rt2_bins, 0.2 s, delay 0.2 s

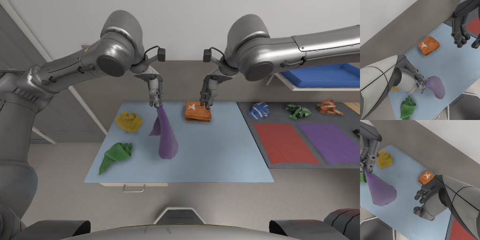R 494 -104 1188, -34 12 -93, 94 11 -33, 19, tips 16 33 134, 27 69 137, 7 68 137, -11 68 132. L 491 85 1192, -36 -6 -93, -92 17 35, 0, tips 17 -44 135, 26 -55 136, 6 -52 135, -12 -51 131. Base. Head 0 48. Camera 135 0 1497, 67 0 -75, 0 -100 0

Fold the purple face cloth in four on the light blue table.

0 132 126 124 134 127 133 169 128 129 128 128 128 128 128 128 128 128 129 128 129 128 128 131 128 104 255 128 128 128 128 128 128 128 128 128 128 128 128 128 128 128 128 128
